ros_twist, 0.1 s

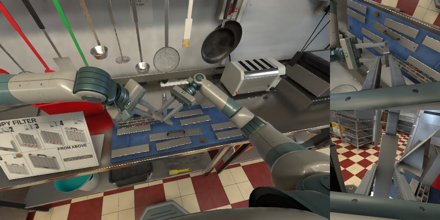R 516 -79 218, -47 83 -31, 87 49 0, 41. L 487 -28 298, 27 -50 -82, -40 71 -57, 20. Base. Head -12 49. Camera 133 -16 710, 64 -13 -75, -20 -98 0

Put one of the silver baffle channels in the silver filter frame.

right_twist: {linear: {x: 0.000, y: 0.000, z: 0.000}, angular: {x: 0.00, y: 0.00, z: 0.00}}
right_gripper: {position: 0.032}
left_twist: {linear: {x: 0.013, y: -0.019, z: -0.030}, angular: {x: 0.00, y: 0.00, z: 0.00}}
left_gripper: {position: 0.020}
cmd_vel: {linear: {x: 0.000, y: 0.000}, angular: {z: 0.00}}
head: {pan: 0.00, tilt: 0.00}
